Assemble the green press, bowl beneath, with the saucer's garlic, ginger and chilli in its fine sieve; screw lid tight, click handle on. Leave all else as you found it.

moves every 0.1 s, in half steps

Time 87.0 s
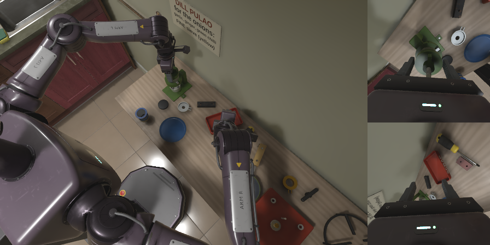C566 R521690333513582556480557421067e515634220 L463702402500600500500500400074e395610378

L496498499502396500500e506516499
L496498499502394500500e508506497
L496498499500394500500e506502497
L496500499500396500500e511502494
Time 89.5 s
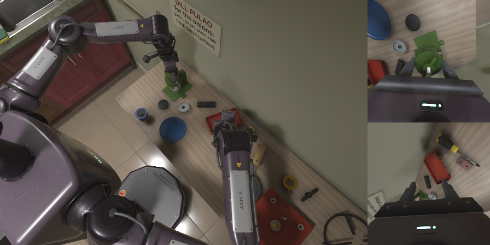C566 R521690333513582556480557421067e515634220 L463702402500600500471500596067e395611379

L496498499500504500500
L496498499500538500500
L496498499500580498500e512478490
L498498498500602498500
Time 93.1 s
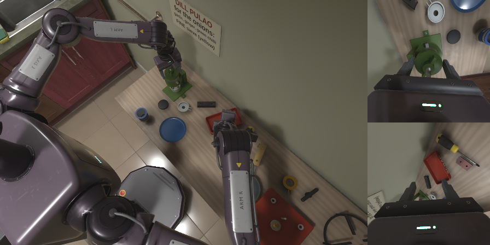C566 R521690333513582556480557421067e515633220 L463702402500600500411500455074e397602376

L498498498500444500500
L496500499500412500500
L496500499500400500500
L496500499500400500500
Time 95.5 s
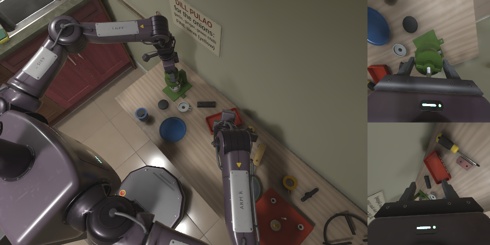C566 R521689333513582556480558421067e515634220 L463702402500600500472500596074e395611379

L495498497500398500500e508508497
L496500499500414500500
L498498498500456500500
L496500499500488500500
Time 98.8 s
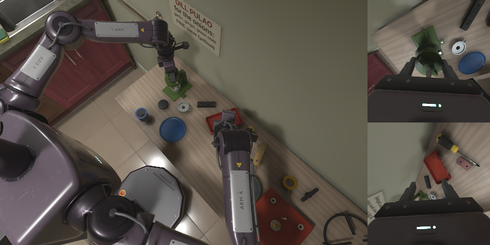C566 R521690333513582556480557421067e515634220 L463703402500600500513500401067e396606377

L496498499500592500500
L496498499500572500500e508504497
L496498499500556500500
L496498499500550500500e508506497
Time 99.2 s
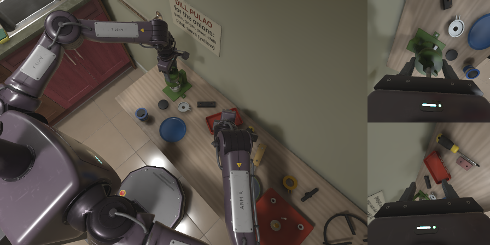C566 R521689333513582556480558421067e515634220 L463703402500600500457500410067e396605377

L496498499500544500500
L496498499500530500500
hold
hold
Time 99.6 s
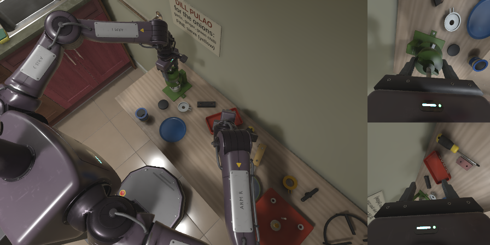C566 R521690333513582556480557421067e515634220 L463703402500600500443500418067e396605377

L498498498500508500514
hold
hold
hold
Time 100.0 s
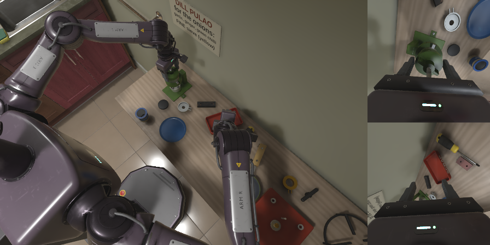C566 R521689333513582556480557421067e515634220 L463703402500600500442500419080e397605377

hold
L496500499500504500500
R503500493498498498473 L496492499500500498500
R519506482497496492500 L495470497497492494500
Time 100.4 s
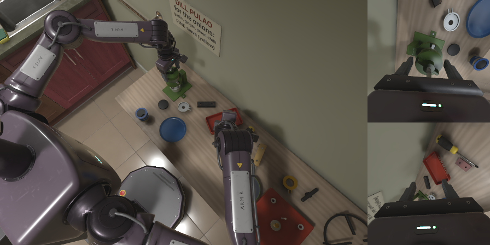C566 R523690332513582555482557420067e515634220 L463702402501600500441500419081e396605377

R540514466495494487500 L489452498492482489500
R560522450491490483500 L475448495491476485500
R572526440488486480500 L454458494490472481500
R578530437488484480500 L432480494490468479500
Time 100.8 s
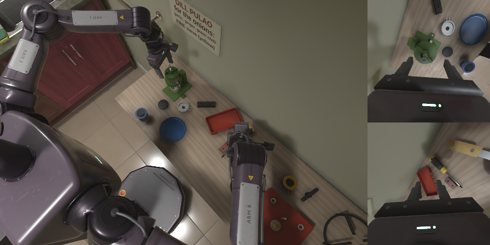C566 R537696321520584551497552415040e513630213 L457692401514599495458501409081e381601383

R578530437488484480500 L417498493490468479500
R578528437486486480500 L411508492492470479500
R580528436484486481500 L407512493494470479500
R579530434485484483500 L407512493494468479500
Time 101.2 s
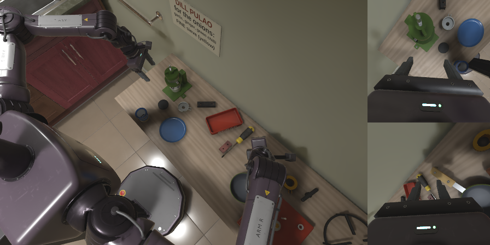C566 R555703307526586544514542410040e511628208 L437694400531595495481501402081e349606388

R579530434485484483500 L409510492496470480500
R579530434485484484500 L414508496498472480500
R580530436483484485500 L426508497499476482500
R580530436483484485500 L447506498498482488500
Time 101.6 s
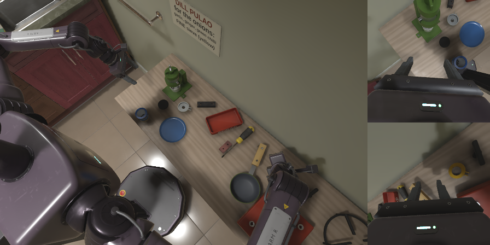C566 R573709293531588537530528409040e510628207 L420696399544590501502500400081e321614380

R580530436483484487500 L469504498499490494500
R580530436482484489500 L487502498500496498500
R580530436482482489500
R577530435482482489500
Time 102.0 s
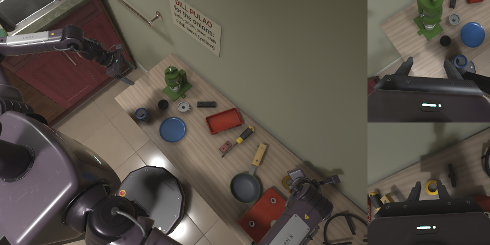C566 R592717278534589529543513411040e512631212 L418696399546589502505500400081e316616377

R574528437482484491500e514516544
R569526443484484491500
R556524453486488492500
R531528470491494496500
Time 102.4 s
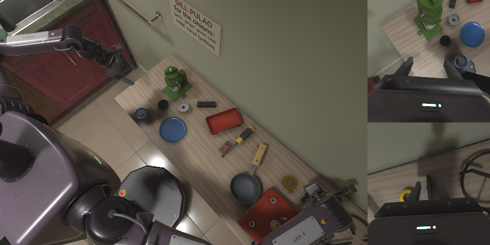C566 R606724267535591523553501415040e515635222 L418696399546589502505500400081e316616377

R512522488
hold
R496500499500500500500
R496496499
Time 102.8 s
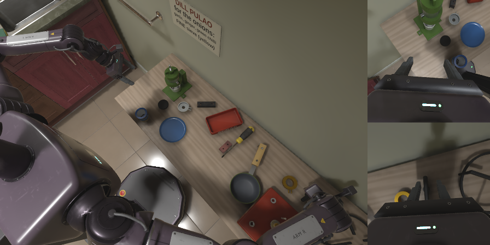C566 R607726266536591523553500416040e516637225 L418696399546589502505500400081e316616377

hold
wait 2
R494496501 L496500503
R494496501 L496502503
hold
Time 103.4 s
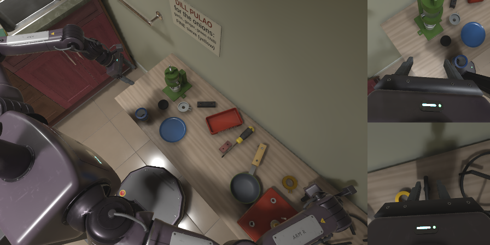C566 R606726267536591523553500415040e516637224 L418696399546589502505500400081e316616377

hold
hold
R482504501
R470512504
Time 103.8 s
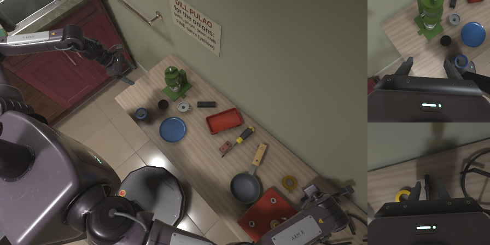C566 R604727267536591523553500415040e515637223 L418697399546589502505500400081e316616377

R478526500 L498498498
R490536500
R496534501
R498524500
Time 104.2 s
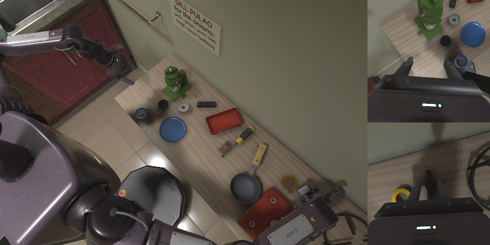C566 R603734267536591523553500415040e515640223 L418696399546589502505500400081e316616377

R498512498
hold
hold
R496496499500500498469
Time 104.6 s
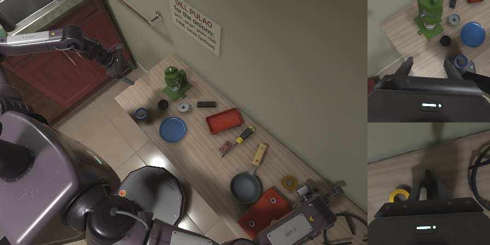C566 R603735267536591523553500415040e515640224 L418696399546589502505500400081e316616377

hold
R498498500500500500500
hold
hold
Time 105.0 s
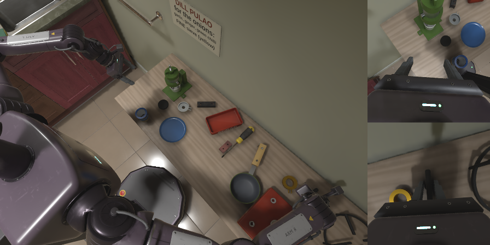C566 R603736267536591523553500415021e515641224 L418696399546589502505500400081e316616377

R496496499
hold
hold
hold
hold
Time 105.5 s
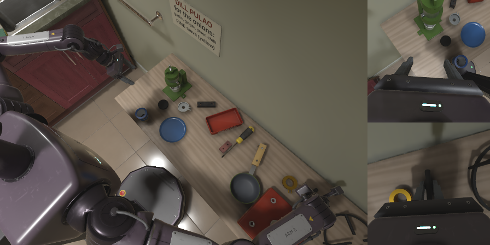C566 R603735267536591523553500415021e515640224 L418696399546589502505500400081e316616377

R493474505500496500500
R484452513500490500500
R461450534500486500500
R437456556500482500500
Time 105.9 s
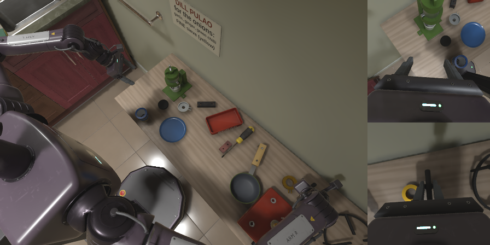C566 R597727273534591525560500420021e514636219 L418696399546589502505500400081e316616377

R425460569500480500500
R424464573500480500500
R424466573500480500500
R426466573500480500500
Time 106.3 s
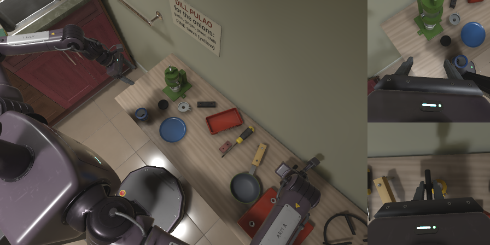C566 R581719289530590530572499430021e513632214 L418696399546589502505500400081e316616377

R426466571500482502500
R424466571500482502500
R424466571500480500500
R424468571500480500500
